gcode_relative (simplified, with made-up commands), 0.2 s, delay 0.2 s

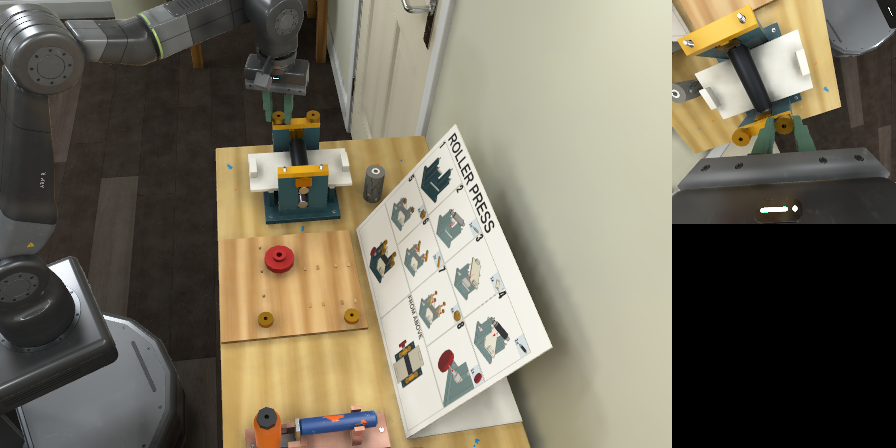R 615 -19 151, 0 0 -100, -78 63 0, 26. Base. Camera 198 -833 937, 37 52 -77, 85 -52 5

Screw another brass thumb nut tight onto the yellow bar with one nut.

G91 G1 X0.0 Y0.0 Z0.0 A0.0 B0.0 C0.0 S0.4
